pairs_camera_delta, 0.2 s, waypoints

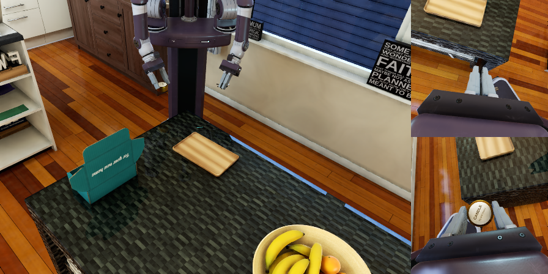R -214 -262 1625, 41 89 19, -67 44 -60, 56. L 85 -254 1640, -40 91 11, -81 -41 41, 7. Base. Camera 989, 6 -77 -64

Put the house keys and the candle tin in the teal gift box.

R: position x=+1 y=-1 z=+0 rotation rx=+0.0 ry=+0.4 rz=+0.3 grip=-10 | L: position x=+1 y=+0 z=+0 rotation rx=+0.1 ry=-0.1 rz=+0.1 grip=-7 | base forward=-5 left=-15 turn_left=+1.3
